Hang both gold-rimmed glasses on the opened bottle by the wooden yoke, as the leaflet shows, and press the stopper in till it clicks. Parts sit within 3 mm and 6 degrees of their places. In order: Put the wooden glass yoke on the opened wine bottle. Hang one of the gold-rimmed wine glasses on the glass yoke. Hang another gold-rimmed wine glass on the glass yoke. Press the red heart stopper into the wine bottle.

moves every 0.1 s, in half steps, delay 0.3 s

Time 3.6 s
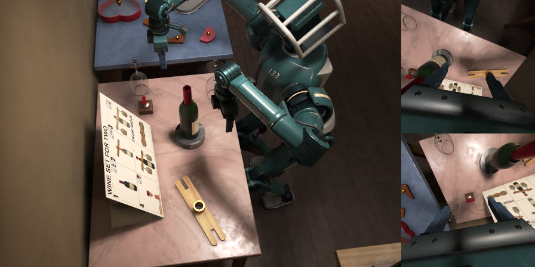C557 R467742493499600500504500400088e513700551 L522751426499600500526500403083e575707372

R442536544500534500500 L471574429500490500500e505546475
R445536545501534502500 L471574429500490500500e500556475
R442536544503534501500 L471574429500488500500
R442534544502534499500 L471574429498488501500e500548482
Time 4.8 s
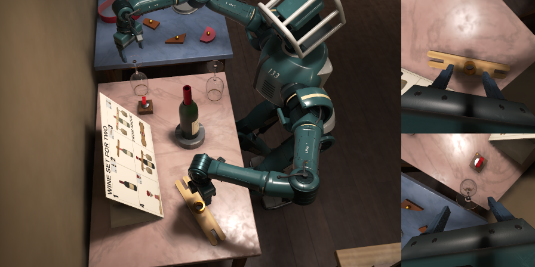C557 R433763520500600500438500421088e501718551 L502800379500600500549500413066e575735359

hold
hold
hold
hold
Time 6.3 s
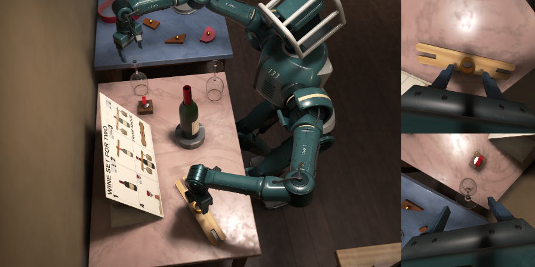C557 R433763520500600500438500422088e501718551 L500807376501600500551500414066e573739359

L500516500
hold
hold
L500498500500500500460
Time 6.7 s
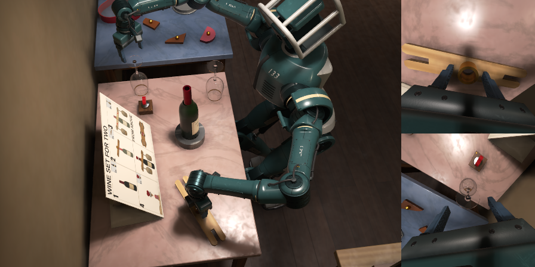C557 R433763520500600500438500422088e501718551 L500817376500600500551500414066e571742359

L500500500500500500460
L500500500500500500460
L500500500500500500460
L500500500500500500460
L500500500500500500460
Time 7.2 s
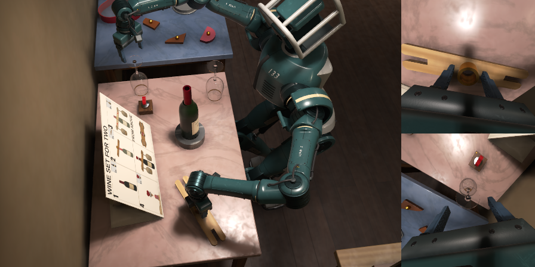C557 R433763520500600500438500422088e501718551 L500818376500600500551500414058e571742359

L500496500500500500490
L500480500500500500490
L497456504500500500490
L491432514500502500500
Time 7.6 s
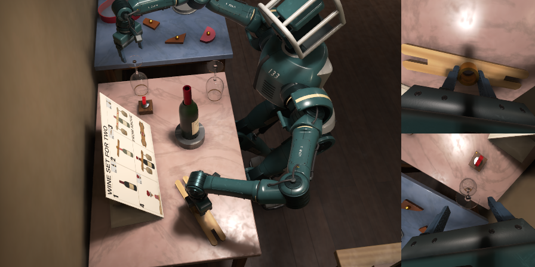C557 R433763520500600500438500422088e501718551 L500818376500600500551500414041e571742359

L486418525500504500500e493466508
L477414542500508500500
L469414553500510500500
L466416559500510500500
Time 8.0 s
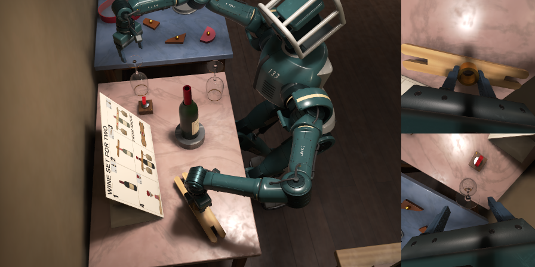C557 R433763520500600500438500422088e501718551 L499809377500600500551500414041e571740359

L464418560500510500500
L464418560500512500500
L467418561500512500500e457456539
L468418563500510500500e459454542
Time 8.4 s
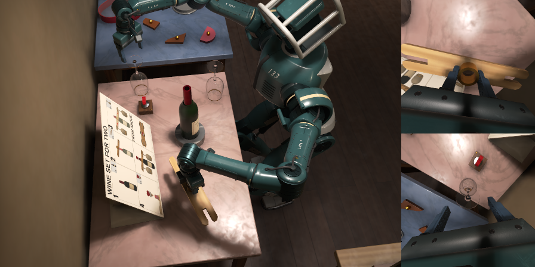C557 R433763520500600500438500422088e501718551 L493790388500600500545500411041e565731364

L467420565500510500500e457458548
L469424569500512500500e459462551
L471426570500512500500e461464555
L473424573501512502500e463464558
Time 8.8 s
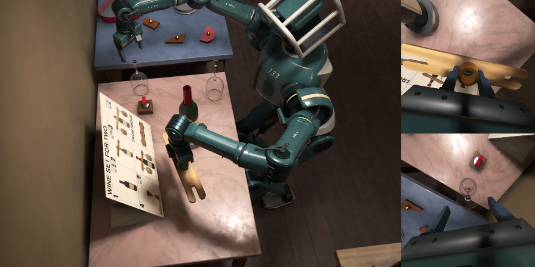C557 R433763520500600500438500422088e501718551 L486772402500600500537500407041e555722372

L474428575501510502500e463466563
L476428578500510500500e462468570
L479432579500512500500e465470575
L486436584500512500500
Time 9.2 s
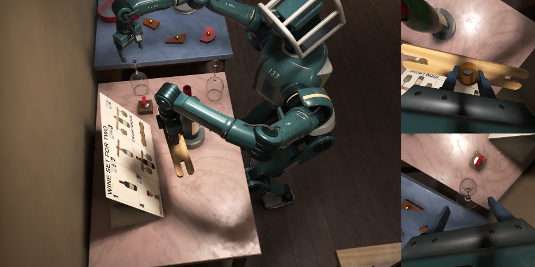C557 R433763520500600500438500422088e501718551 L479755418500600500528500404041e546714385

L497442588501512502500
L516458585501512502500
L531474579500510500500
L530488556500506500500
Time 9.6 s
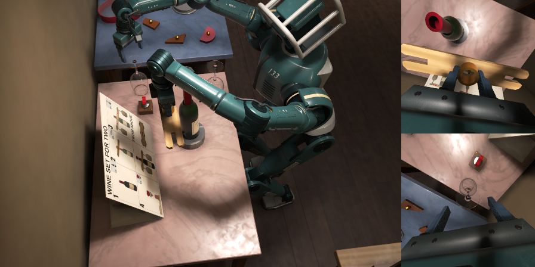C557 R433763520500600500438500422088e501718551 L475740436501600500520500402041e539707401

L523496535500504500500
L512500514
hold
L500498500
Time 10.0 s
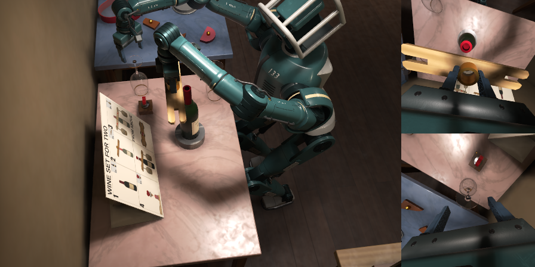C557 R433763520500600500438500422088e501718551 L480734453500600500513500401041e538703409

hold
L501500502
L514504504
L527506508e515490485
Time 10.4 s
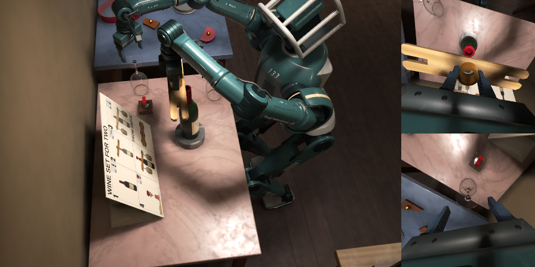C557 R433763520500600500438500422088e501718551 L482734455500600500512500401041e538703409

L534506509
L534506509
L524510507500502500500
L514512504
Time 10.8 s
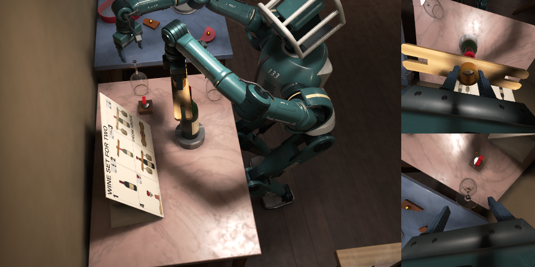C557 R433763520500600500438500422088e501718551 L486735456500600500512500401041e539702408

L505510502
L500508500
hold
hold
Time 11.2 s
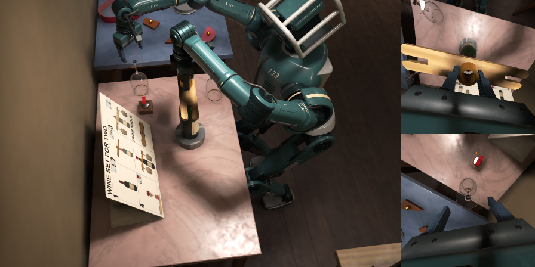C557 R433763520500600500438500422088e501718551 L490737457499600500511500401041e542701404

hold
L500500500
L501502502
L503506501
L502508499499498498500
L499508498
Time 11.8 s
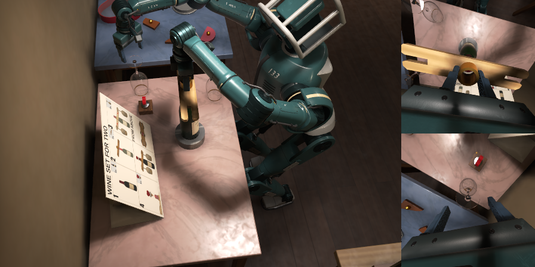C557 R433763520500600500438500422088e501718551 L490738457500600500511500401041e541702404

L498510501500500500500
L500510500
L500510500
L500510500
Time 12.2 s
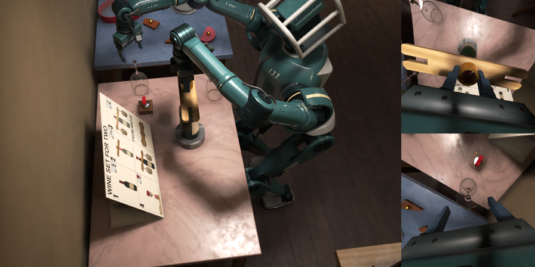C557 R433763520500600500438500422088e501718551 L490740457500600500512500401041e541702404

L500510500
L500510500
L500510500
L500510500
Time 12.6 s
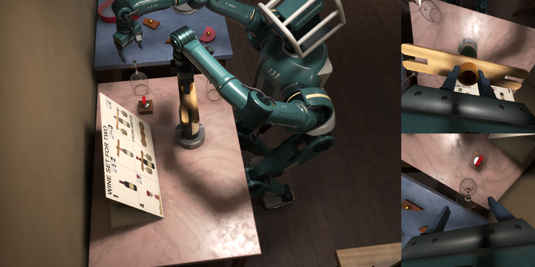C557 R433763520500600500438500422088e501718551 L490742457500600500512500401041e541703403

L500510500
L500510500
L500510500
L500510500
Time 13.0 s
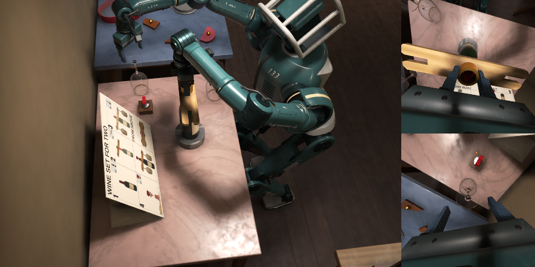C557 R433763520500600500438500422088e501718551 L490744457500600500512500401041e540704402

L500510500
L500508500
L500508500
L500510500
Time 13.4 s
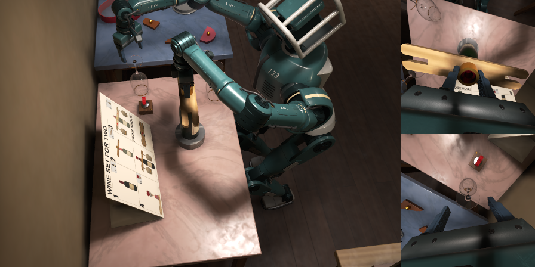C557 R433763520500600500438500422088e501718551 L490747457500600500512500401041e540705401

L500510500e502498499
L502510499e502498499
L502510499e501500497
L500510500
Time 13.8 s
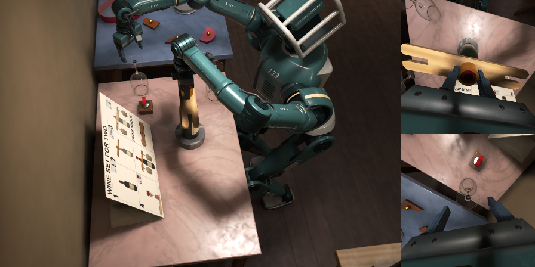C557 R433763520500600500438500422088e501718551 L490749457500600500512500401041e540706401

L500510500
L500510500
L500510500
L500510500
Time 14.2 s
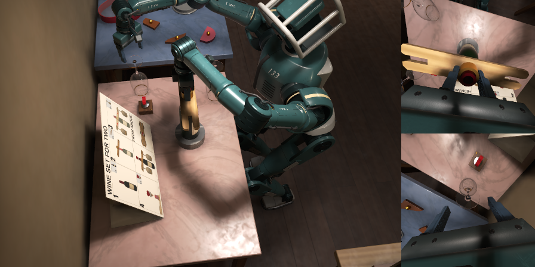C557 R433763520500600500438500422088e501718551 L490752457500600500512500401041e540706400

L500510500
L500510500
L500510500
L500510500
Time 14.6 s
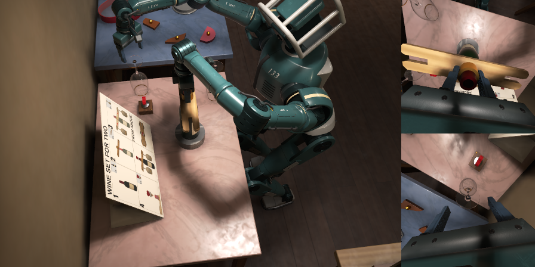C557 R433763520500600500438500422088e501718551 L491754457500600500512500401041e540707400

L500510500
L500510500
L500510500
L500508500
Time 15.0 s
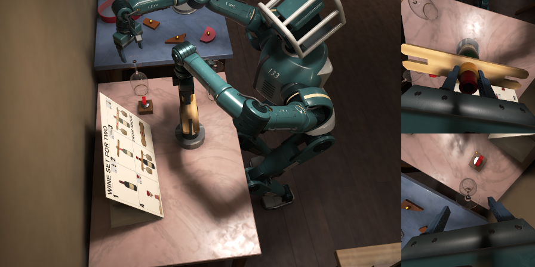C557 R433763520500600500438500422088e501718551 L490756457500600500512500401041e539708399

L500508500
hold
L500500500
hold
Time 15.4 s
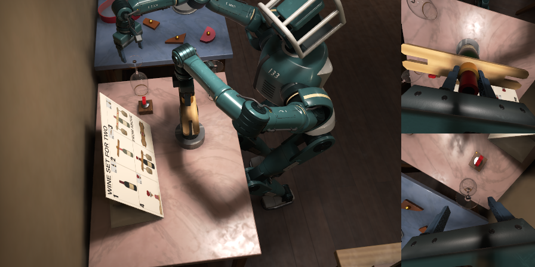C557 R433763520500600500438500422088e501718551 L490758457500600500512500401041e539709399

hold
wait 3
L500500500500500500540
L501500502500500500540
L501500502500500500540
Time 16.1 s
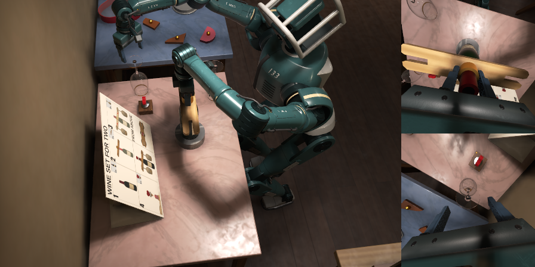C557 R433763520500600500438500422088e501718551 L490758457500600500512500401041e539709399

L500500500500500500533
hold
hold
hold
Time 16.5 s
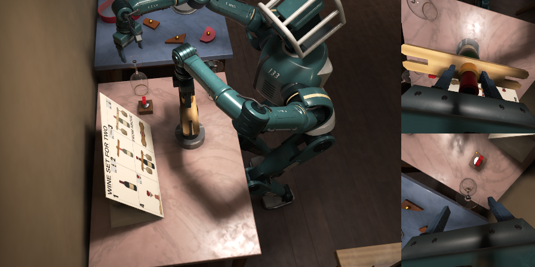C557 R433763520500600500438500422088e501718551 L491758457500600500512500401063e539709399

hold
hold
L500484500
L501462502
L511446512500494500500
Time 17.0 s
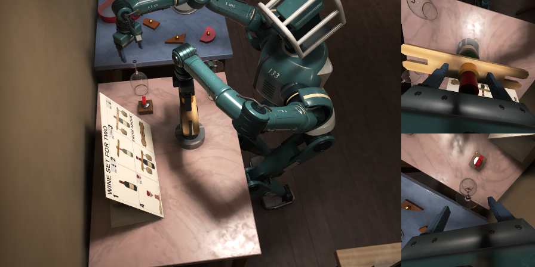C557 R433763520500600500438500422088e501718551 L491758457500600500512500401087e539709399

L525442525500488500500
L540456545500478500500
L552474563500470500500e516462534
L553500578500466500500
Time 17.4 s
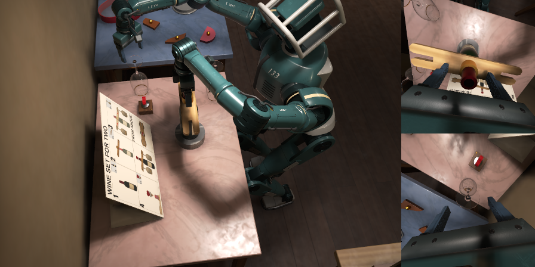C557 R433763520500600500438500422088e501718551 L491751458500600500514500401087e540706400

L547520588500464500500
L541532594500464500500
L539538595500464500500e495482568
L536542594500464500500e498484573
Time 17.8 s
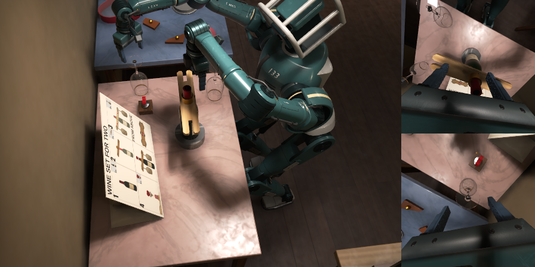C557 R433763520500600500438500422088e501718551 L502745471500600500534500406087e543699408

L533542591500464500500e497490576
L528544587502464499500e497496574
L523546581503468501500
L515536562501476502500
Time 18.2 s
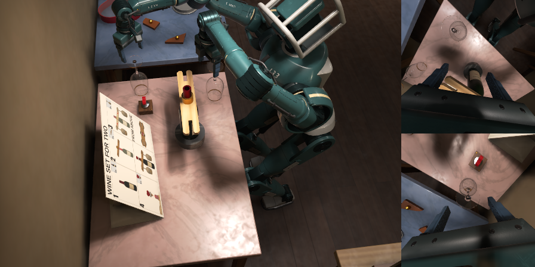C557 R433763520500600500438500422088e501718551 L511754492500600499558499419087e541695423

L510524540500484500500
L504512520503492501500
hold
L500500500500500500500
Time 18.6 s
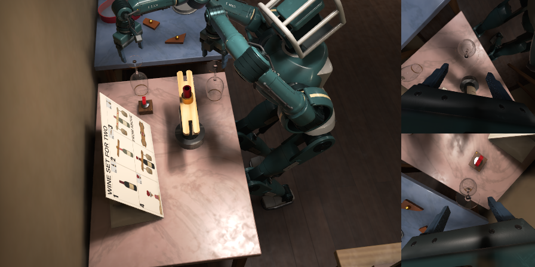C557 R433763520500600500438500422088e501718551 L517763509500600499576499435087e541695439

hold
L500502500
L501516502
L502536504
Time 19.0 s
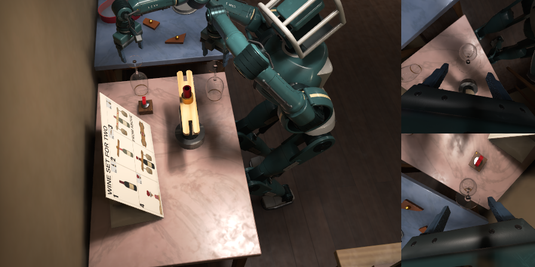C557 R433763520500600500438500422088e501718551 L517765512500600500578500438087e541695441

L502552504
L501560502e490512512
L501554502
L501540502
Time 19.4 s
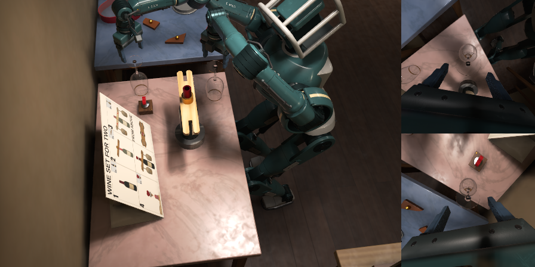C557 R433763520500600500438500422088e501718551 L518769512500600500578500438087e540696442

L500524500
hold
hold
hold
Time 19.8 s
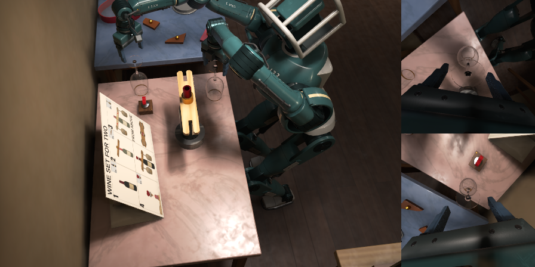C557 R433763520500600500438500422088e501718551 L518780513500600500578500438087e537699444

hold
hold
L499500498
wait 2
L500500500500498500474
hold
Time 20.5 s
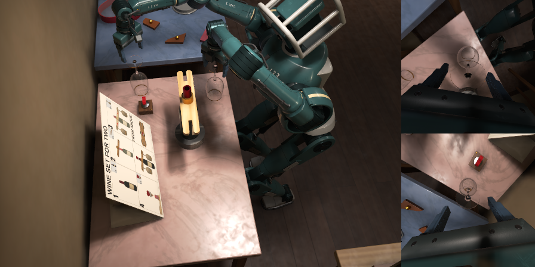C557 R433763520500600500438500422088e501718551 L518781513500600500578500438087e537700444

L500500500500500500500
hold
hold
hold
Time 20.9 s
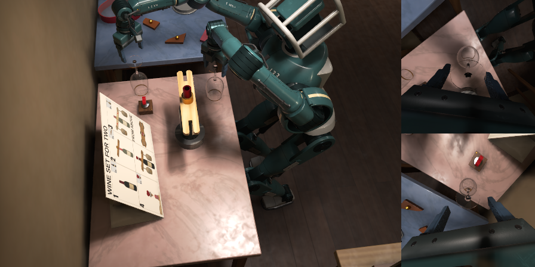C557 R433763520500600500438500422088e501718551 L518781512500600500579500438074e537699444

L500498500
L499482498
L500462496
L501446477500496500500
L502436453500490500500
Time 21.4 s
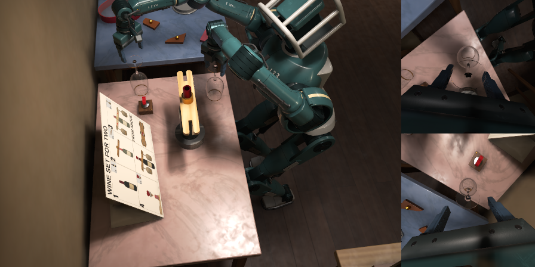C557 R433763520500600500438500422088e501718551 L518781512500600500579500438067e537700444

L505440429502486499500e530466429
L507452410500484500500e537468417
L505460400500482500500e537478412
L505464398499480498500e539486411
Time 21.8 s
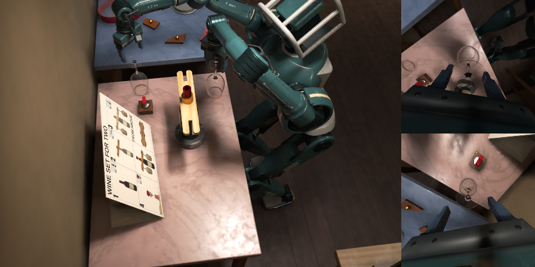C557 R433763520500600500438500422088e501718551 L518768505500600500582500442067e540695437

L502468397499480498500e542494412
L501474395499480498500e543500416
L500478394500480500500e544506417
L498482394500482500500e546512421
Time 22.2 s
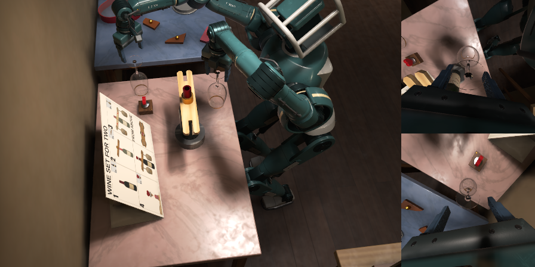C557 R433763520500600500438500422088e501718551 L519759483500600500589500454067e549690418

L495488394499482498500e546518425
L495490394497480499500e546522428
L495490394498480501500e546524433
L495490394500482500500e541534433
